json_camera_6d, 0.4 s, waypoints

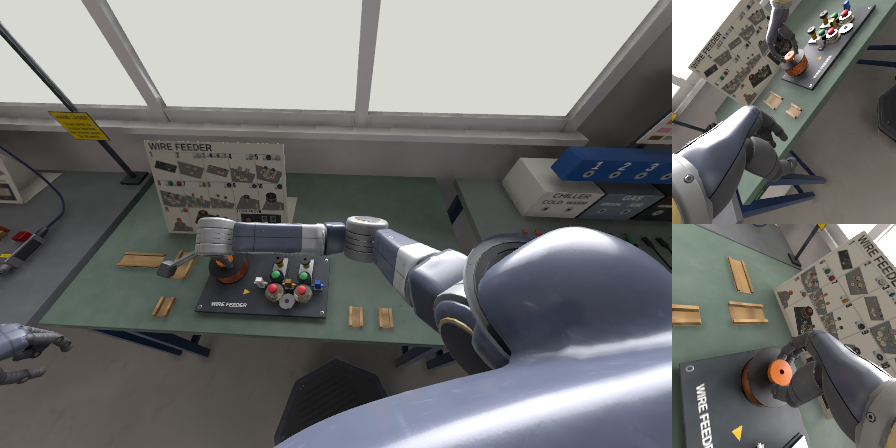R -314 97 630, -1 62 78, -67 -58 46, 35, tips 14 21 124, 24 72 125, 7 71 125, -10 43 56, -22 42 51. L -554 262 434, 1 61 79, -43 72 -55, 17, tips 15 -24 125, 16 -69 126, 7 -43 74, -10 -41 66, -22 -39 59. Base. Head -26 52. Camera 635, 0 -62 -78
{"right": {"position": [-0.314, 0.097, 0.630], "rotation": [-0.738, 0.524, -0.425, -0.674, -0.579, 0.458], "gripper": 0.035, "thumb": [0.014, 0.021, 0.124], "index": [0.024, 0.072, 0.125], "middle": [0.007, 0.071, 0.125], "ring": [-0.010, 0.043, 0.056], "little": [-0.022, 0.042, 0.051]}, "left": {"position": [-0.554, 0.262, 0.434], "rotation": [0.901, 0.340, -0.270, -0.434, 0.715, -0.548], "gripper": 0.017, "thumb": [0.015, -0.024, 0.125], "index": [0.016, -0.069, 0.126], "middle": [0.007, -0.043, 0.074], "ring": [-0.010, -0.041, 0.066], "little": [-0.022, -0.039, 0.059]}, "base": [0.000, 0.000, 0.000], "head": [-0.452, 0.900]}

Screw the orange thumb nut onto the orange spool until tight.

{"right": {"position": [-0.352, 0.088, 0.639], "rotation": [-0.744, 0.523, -0.417, -0.668, -0.582, 0.463], "gripper": 0.046, "thumb": [0.015, 0.014, 0.124], "index": [0.024, 0.080, 0.125], "middle": [0.007, 0.080, 0.125], "ring": [-0.010, 0.042, 0.057], "little": [-0.021, 0.041, 0.052]}, "left": {"position": [-0.553, 0.261, 0.435], "rotation": [0.901, 0.340, -0.271, -0.434, 0.716, -0.546], "gripper": 0.016, "thumb": [0.015, -0.025, 0.125], "index": [0.015, -0.069, 0.126], "middle": [0.007, -0.043, 0.075], "ring": [-0.010, -0.041, 0.066], "little": [-0.021, -0.039, 0.059]}, "base": [0.000, 0.000, 0.000], "head": [-0.437, 0.899]}
